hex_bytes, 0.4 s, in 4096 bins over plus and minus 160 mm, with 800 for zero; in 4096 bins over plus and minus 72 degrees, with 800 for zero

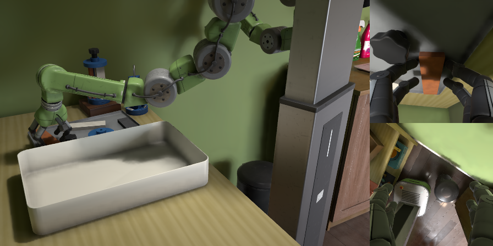R 150 433 1610, -13 99 -3, 49 9 87, 126, tips 18 -74 147, 18 74 147, -18 74 147, -18 -74 147. L -448 553 1076, -27 91 30, -74 0 -68, 46, tips 18 31 146, 18 -31 146, -18 -30 146, -18 30 147. Base. Camera 580, 0 42 91, 100 0 0

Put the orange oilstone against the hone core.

800800800800800800000800800800800800800800800800800800800800800800800800800D0C8007AC8008008307FF8008468008007B7800800800800
